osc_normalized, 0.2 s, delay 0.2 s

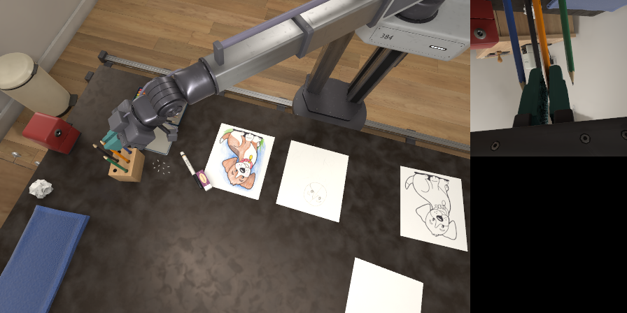R 750 -673 192, 55 -65 -52, 76 64 0, 7. Camera 881 -337 710, -33 -9 -94, -28 96 1

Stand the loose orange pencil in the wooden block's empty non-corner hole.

[0.000, 0.000, -0.004, 0.000, 0.000, 0.000, 0.88]
